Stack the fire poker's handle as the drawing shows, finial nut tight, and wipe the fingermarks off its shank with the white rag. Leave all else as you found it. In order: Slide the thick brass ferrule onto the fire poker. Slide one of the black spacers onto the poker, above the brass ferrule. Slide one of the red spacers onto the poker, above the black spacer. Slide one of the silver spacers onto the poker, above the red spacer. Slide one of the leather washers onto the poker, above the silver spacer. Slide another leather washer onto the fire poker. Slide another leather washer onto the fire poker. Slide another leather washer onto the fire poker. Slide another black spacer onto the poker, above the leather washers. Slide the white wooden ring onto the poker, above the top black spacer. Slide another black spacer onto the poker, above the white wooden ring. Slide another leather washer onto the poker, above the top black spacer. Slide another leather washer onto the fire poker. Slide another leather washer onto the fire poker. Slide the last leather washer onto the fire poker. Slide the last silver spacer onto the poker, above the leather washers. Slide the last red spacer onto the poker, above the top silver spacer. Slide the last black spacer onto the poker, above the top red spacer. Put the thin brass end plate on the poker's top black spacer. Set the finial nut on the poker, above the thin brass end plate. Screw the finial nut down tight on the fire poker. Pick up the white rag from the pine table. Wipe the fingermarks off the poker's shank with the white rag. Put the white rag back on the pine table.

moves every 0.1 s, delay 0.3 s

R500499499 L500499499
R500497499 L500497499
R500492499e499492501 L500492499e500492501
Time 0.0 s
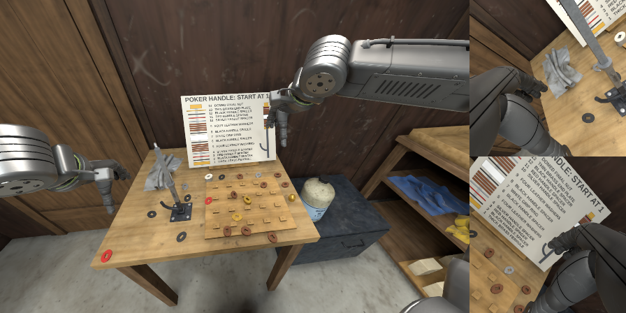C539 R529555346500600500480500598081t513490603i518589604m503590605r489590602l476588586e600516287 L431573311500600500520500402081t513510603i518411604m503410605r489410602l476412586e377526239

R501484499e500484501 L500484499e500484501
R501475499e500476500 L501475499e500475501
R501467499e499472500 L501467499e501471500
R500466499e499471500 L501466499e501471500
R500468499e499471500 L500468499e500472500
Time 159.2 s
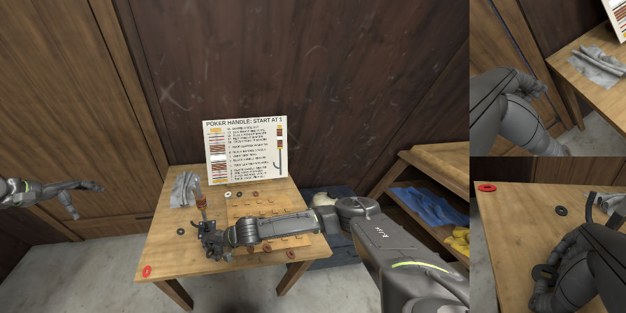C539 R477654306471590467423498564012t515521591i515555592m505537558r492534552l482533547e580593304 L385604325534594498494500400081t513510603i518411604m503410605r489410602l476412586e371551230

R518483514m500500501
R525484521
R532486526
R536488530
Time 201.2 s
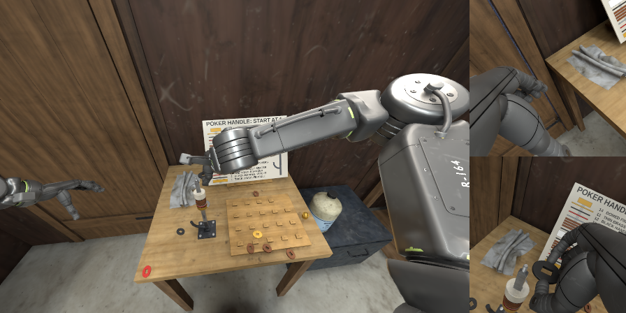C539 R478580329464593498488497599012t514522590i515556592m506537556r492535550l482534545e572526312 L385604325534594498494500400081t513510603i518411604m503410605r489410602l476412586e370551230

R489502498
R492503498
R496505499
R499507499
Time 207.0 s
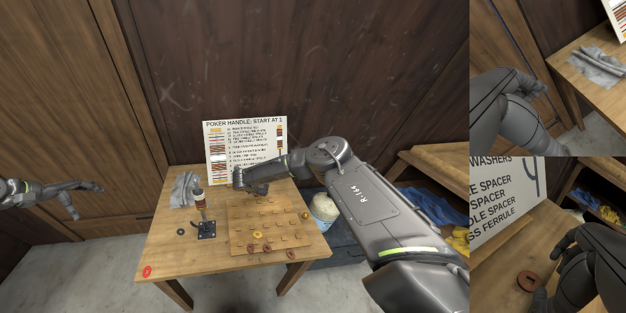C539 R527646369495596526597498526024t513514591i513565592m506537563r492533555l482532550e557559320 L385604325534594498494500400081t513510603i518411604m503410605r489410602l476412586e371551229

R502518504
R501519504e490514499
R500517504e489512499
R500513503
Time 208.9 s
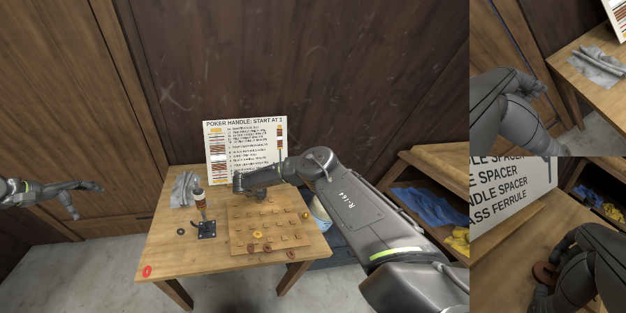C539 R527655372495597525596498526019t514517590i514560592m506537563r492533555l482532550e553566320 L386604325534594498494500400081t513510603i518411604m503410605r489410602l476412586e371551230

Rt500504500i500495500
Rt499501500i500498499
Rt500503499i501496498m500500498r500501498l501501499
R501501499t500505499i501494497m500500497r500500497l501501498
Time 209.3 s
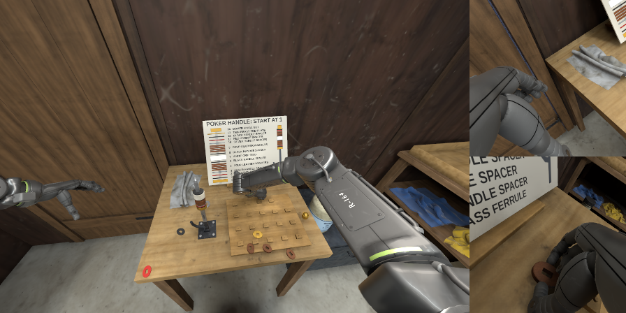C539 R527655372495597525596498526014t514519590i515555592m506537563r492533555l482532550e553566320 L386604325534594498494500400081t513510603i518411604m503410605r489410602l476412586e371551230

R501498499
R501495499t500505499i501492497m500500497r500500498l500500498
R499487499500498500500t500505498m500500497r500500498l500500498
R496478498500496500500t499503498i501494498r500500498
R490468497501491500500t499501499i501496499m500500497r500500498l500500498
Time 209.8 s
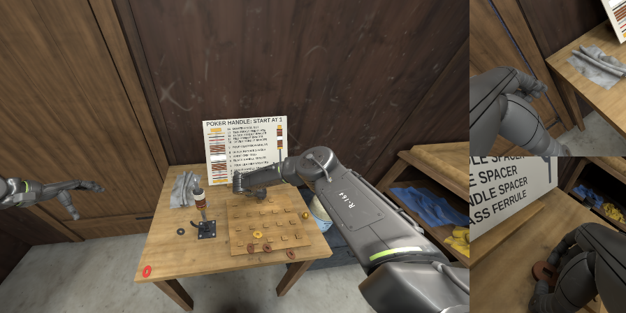C539 R526655371495597525596498526013t514521591i514555592m506537560r492534553l482533548e553566320 L386604325534594498494500400081t513510603i518411604m503410605r489410602l476412586e371551230

R483462496500486500500i501496498r500501499l500501499
R477456496500482500500i501495498m500500499e504466501 Le500501502
R472453495500478500500t500502498i501494497e503464500
R469451494500476500500t500503498r499501499e501464499
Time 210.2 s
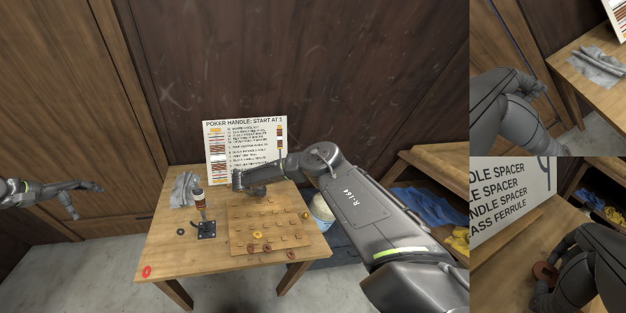C539 R525649371494597525595498530012t514521591i514555592m506537557r492534551l482533546e555562320 L385604325534594498494500400081t513510603i518411604m503410605r489410602l476412586e371551229

R468450494500475500500t500504498i501493497m500501499l500500499e503464497
R468450493500475500500m500501498r500501498l500500498
R469450492500475500500t500505498i501492497
R471451487500476500500r500501498l500501499
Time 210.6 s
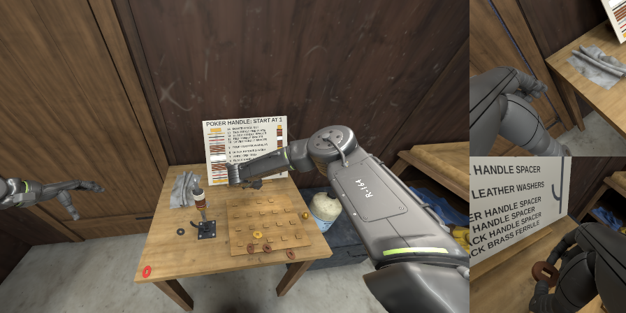C539 R516635370489597523586498550013t514521591i515555592m506537556r492535550l482534545e557551320 L385604325534594498494500400081t513510603i518411604m503410605r489410602l476412586e371551229

R473453482500475501500m500500499l500501499e508468492
R476456474500475501500e511469491
R478457467500475500500
R480459462500475500500
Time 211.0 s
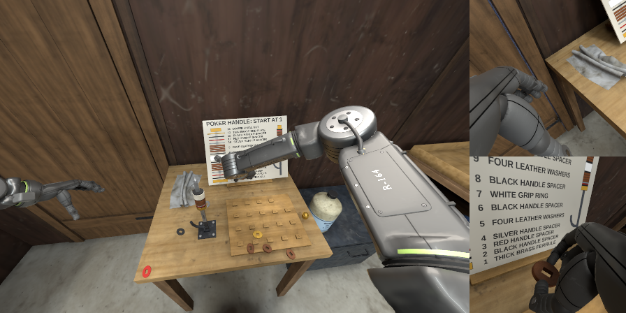C539 R506619367483597520569497572013t514521591i514555592m506538554r492536548l482535543e558540319 L386604325534594498494500400081t513510603i518411604m503410605r489410602l476412586e371551229

R482460460500475500500
R483460459499475500500
R483460458499475500500e515475486
R482460458499475500500e513475485
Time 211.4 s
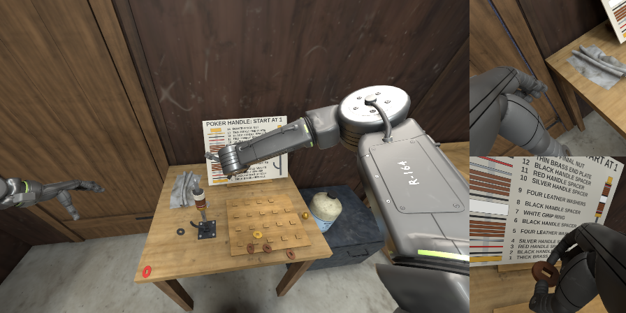C539 R498606358478597515547497588013t514521591i514555592m506538553r492536547l482535543e562530316 L386604325534594498494500400081t513510603i518411604m503410605r489410602l476412586e371551229

R482461458500475500500e512477485
R481463459500476501500e509480486
R480466462499478501500
R479473468499482500500
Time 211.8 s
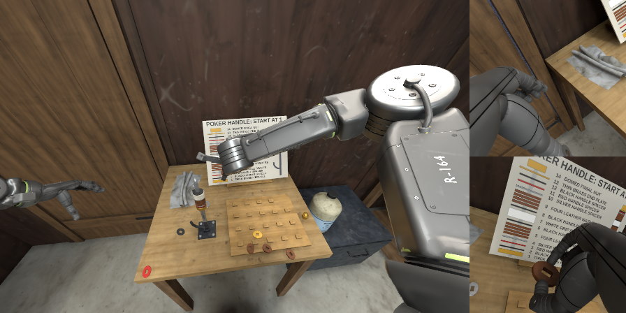C539 R491593345475597508521497598013t514521591i514555592m506538553r492536547l482535543e567522311 L385604325534594498494500400081t513510603i518411604m503410605r489410602l476412586e371551229

R478480475499486500500
R481488484
R485494491t499502498i501494497
R492498495500498501500t499501499i501495498m500500501r500500501l501499501
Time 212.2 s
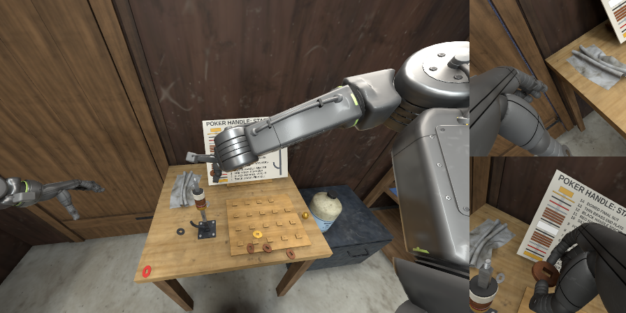C539 R485582333474597502497497600013t514521591i514555592m506538553r492536547l482535543e569515307 L385604325534594498494500400081t513510603i518411604m503410605r489410602l476412586e370551230

Rm500499502r500499502l501499502
Rm500499503
R501499499r500499502l500500502
hold
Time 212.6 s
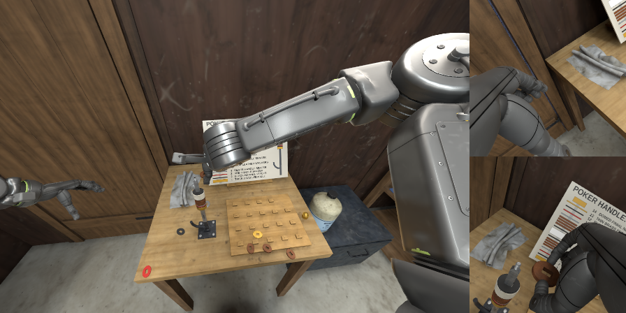C539 R479579329474597499489498599013t514521591i514555592m506538553r492536547l482535543e566514307 L386604325534594498494500400081t513510603i518411604m503410605r489410602l476412586e371551230

hold
R499500499
R497500499
R493500499499500499500
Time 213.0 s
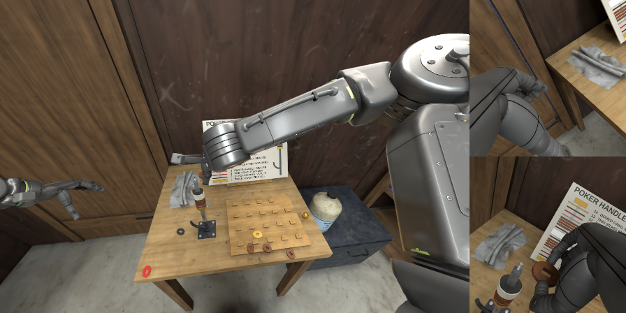C539 R479579329474596499489497599013t514521591i515555592m506537556r492535550l482534545e566514307 L385604325534594498494500400081t513510603i518411604m503410605r489410602l476412586e371551230

R489499499
R486500498499499498500
R485500498e480497501
R487501498499499499500
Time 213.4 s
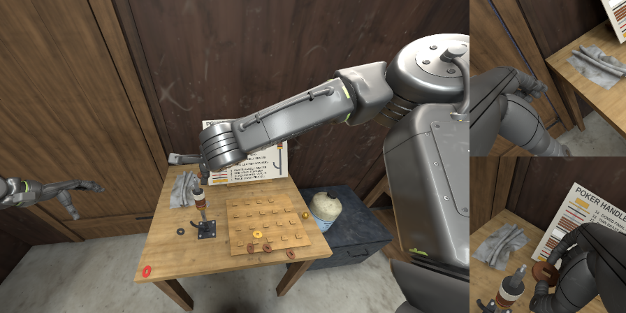C539 R477579329474597499489498599013t514521591i515555592m506537556r492535550l482534546e564514308 L385604325534594498494500400081t513510603i518411604m503410605r489410602l476412586e370551230

R491503498
R495505499
R499508499
R501510499
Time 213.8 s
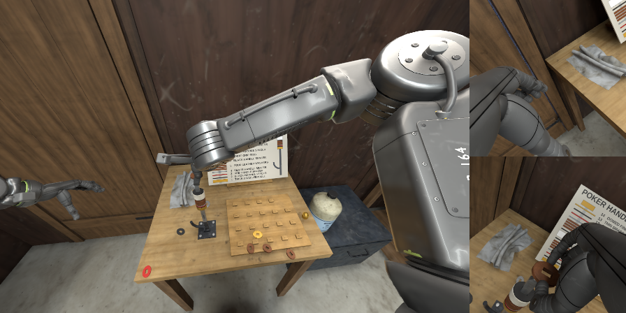C539 R472579328476597498488499599013t514521591i515555592m506537556r492535550l482534546e559513308 L386604325534594498494500400081t513510603i518411604m503410605r489410602l476412586e371551230

R501512499
R501514499
R502517499499500502500
R502521499499500504500
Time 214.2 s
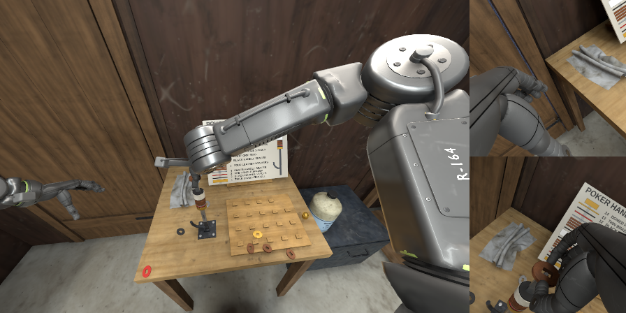C539 R471582328476597497488500599013t514521591i515555592m506537556r492535550l482534546e557514309 L386604325534594498494500400081t513510603i518411604m503410605r489410602l476412586e371551230

R503524499499500507500
R502524499499500509500e506519509
R502521499499500509500
R502515499499500508500
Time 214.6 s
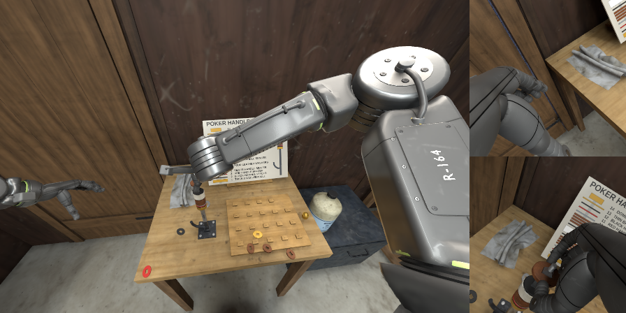C539 R471588328474596497488500599013t514521591i515555592m506537556r492535550l482534546e557517311 L386604325534594498494500400081t513510603i518411604m503410605r489410602l476412586e371551230

R502509499
R502504499500500503500
hold
hold
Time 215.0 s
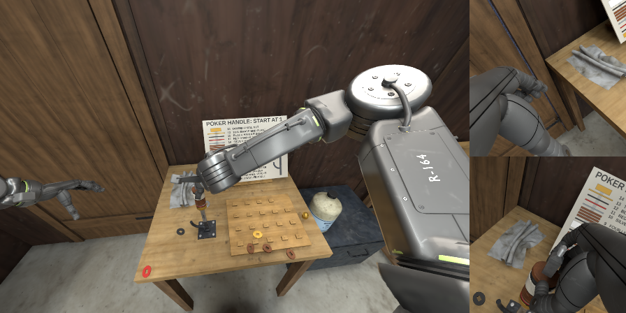C539 R471594328465594496488500599013t514521591i515555592m506537556r492535550l482534546e559523313 L386604325534594498494500400081t513510603i518411604m503410605r489410602l476412586e371551229

hold
Rt500501499i501496499m500500501
R502500500i500499500m500500501
Rt500499500i500501500m500500499
R503499500m500500499
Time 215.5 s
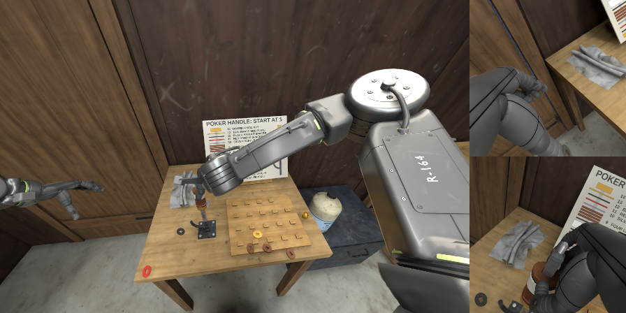C539 R471595328464593496488500599013t514521591i515555592m506537556r492535550l482534546e560525314 L386604325534594498494500400081t513510603i518411604m503410605r489410602l476412586e371551230

R503499499t500497500i500502499
R504499499t499497500i499502500
R508498500t499494500i499507500m500500501r500500501l500500501
R514497501t499490501i499511499m500500504r500500502
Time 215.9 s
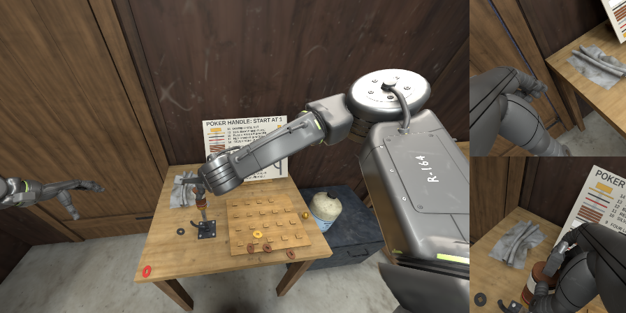C539 R472595328464593496488500599014t514520591i515556592m506537556r492535550l482534546e560525314 L386604325534594498494500400081t513510603i518411604m503410605r489410602l476412586e371551230

R519493501500497500500t499487507i499515505m500500505l500500501
R523490501499493499500t500489508i499513507m500500504r500500502l500500501
R525491500499487498500t500494505m500500503l500500501e533494489
R524494498499481498500t500497502i500503503r500500502l500500501e534495488
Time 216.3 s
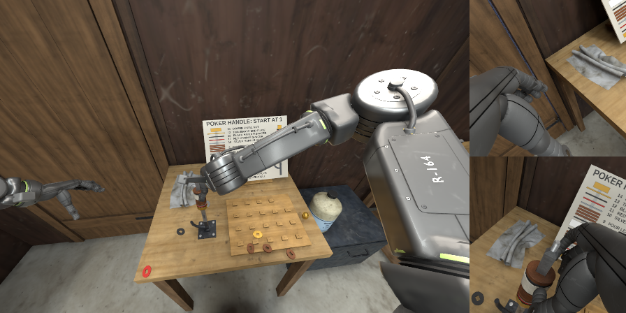C539 R474594329463593496488500599028t513511591i513566592m506536558r492535551l482534546e562525314 L386604325534594498494500400081t513510603i518411604m503410605r489410602l476412586e371551229

R525504494498475497500l500500501e534500489
R527514492498471497500l500500501e532505490
R529523490498469496500r500500501e531511492
R530527488498468496500e530519494
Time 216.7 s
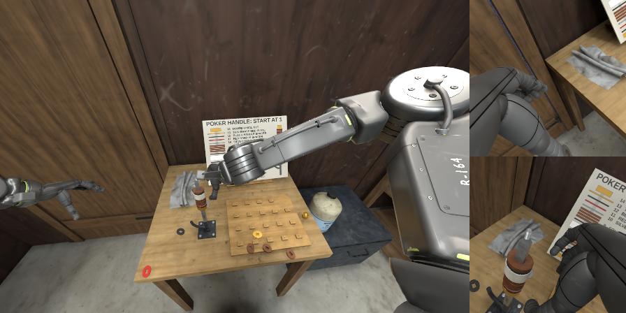C539 R482592329466594489473501596042t513502598i513577599m506536562r492535554l481534548e572523311 L385604325534594498494500400081t513510603i518411604m503410605r489410602l476412586e371551230

R530530487498468496500r500499501l501498502e530527496
R530531487498468496500r500499501e528534497
R530531487498468497500l501499501e527534496
R531531487498468497500e522533496
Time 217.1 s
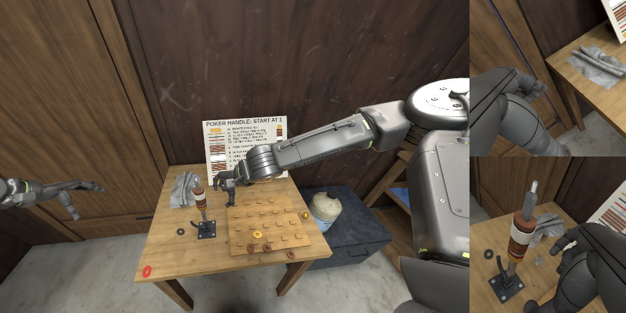C539 R491599325477595477443505582042t513502599i513577600m506536562r492535555l481534548e582526308 L385604325534594498494500400081t513510603i518411604m503410605r489410602l476412586e370551230

R531531487498468496500
R530531486498467496500
R530531486498467496500
R530532485498467496500
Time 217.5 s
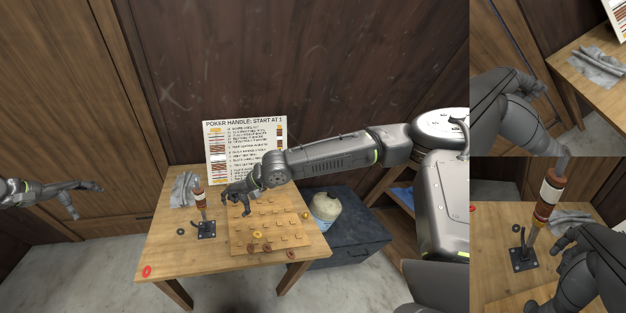C539 R500610321490595469419510557042t513502599i513577600m506536562r492534556l482533550e591537306 L385604325534594498494500400081t513510603i518411604m503410605r489410602l476412586e370551230

R530531486498467496500
R530532485498468496500
R528533486498470496500
R525534487498474496500e494517505
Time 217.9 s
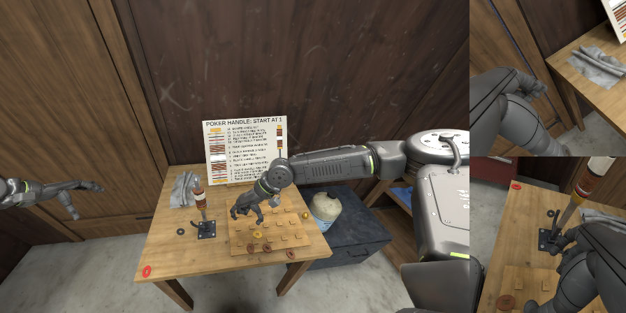C539 R510620316506594466404515525042t513502599i513577600m506536562r492534556l482533550e595546305 L385604325534594498494500400081t513510603i518411604m503410605r489410602l476412586e370551230

R520534489499480497500e492514506
R515532491499486498500
R509527494
R505519496500496500500
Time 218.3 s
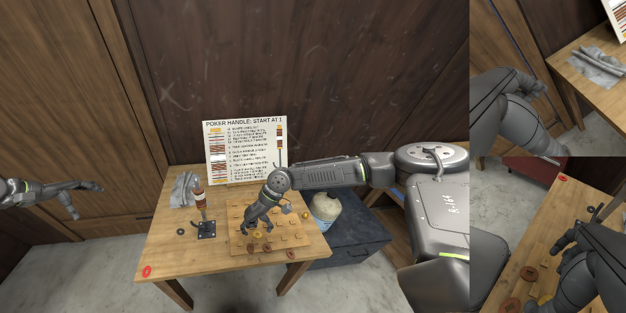C539 R519631312521593468402519493042t513502599i513577600m506536562r492534556l482533550e595553306 L385604325534594498494500400081t513510603i518411604m503410605r489410602l476412586e370551230

R503511498
hold
R501502499
hold
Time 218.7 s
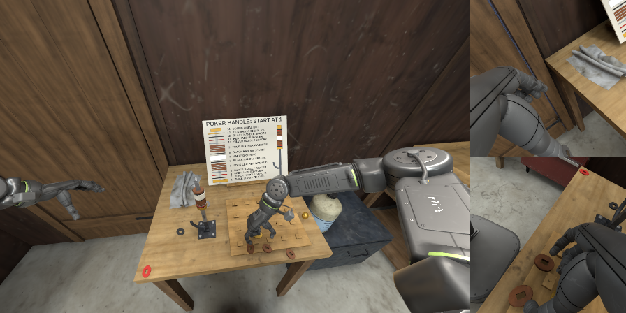C539 R522639311525592470403520484042t513502599i513577600m506536562r492534556l482533550e594557307 L385604325534594498494500400081t513510603i518411604m503410605r489410602l476412586e370551229

hold
hold
R501504499
R501508499
R500515499500500499500
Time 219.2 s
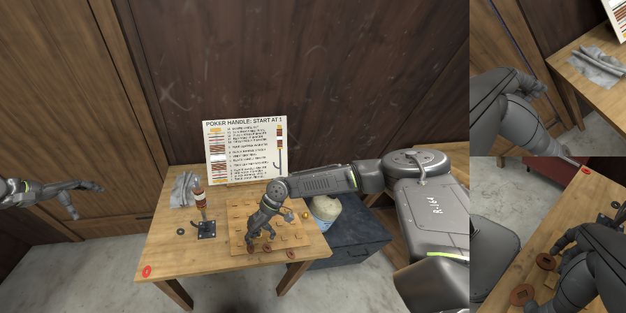C539 R522640311525592470404520484042t513502599i513577600m506536562r492534556l482533550e594558307 L385604325534594498494500400081t513510603i518411604m503410605r489410602l476412586e370551230

R500519499
R500518499
R500514499
R499509498
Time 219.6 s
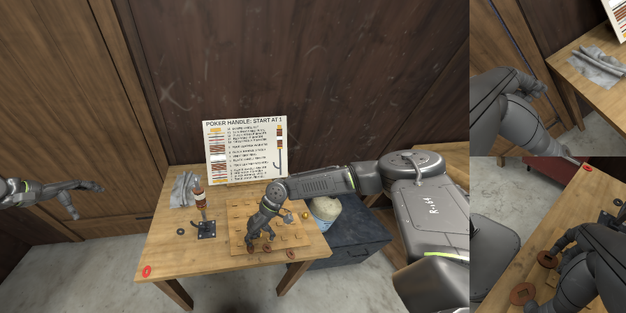C539 R522643311525592470404521483042t513502599i513577600m506536562r492534556l482533550e593559308 L385604325534594498494500400081t513510603i518411604m503410605r489410602l476412586e370551230

R496504497
R492502495
R489501493
R488501493e488499507
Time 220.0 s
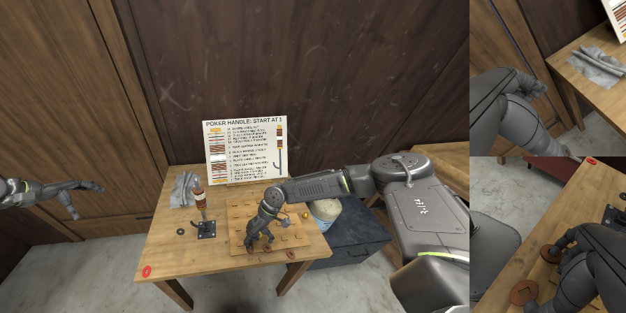C539 R522647310526592470404521483042t513502599i513576600m506536562r492534556l482533550e591562309 L385604325534594498494500400081t513510603i518411604m503410605r489410602l476412586e370551229

R490500493i500503500
R493496495
R497492497i499504500
R499489498
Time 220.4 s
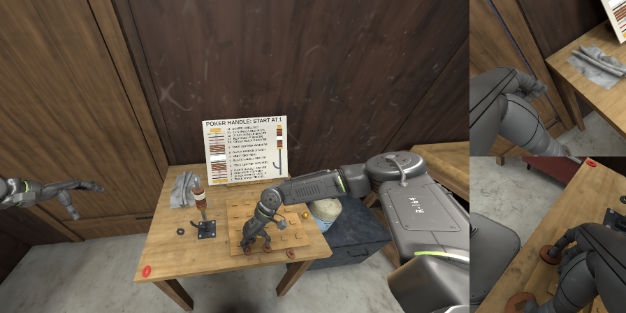C539 R518647309525592470404521484041t513502599i513574600m506536562r492534556l482533550e589562310 L385604325534594498494500400081t513510603i518411604m503410605r489410602l476412586e370551230

R500489499i500500499
R499492500499500502500i500499500
R496495501498500504500
R492497503495501507500
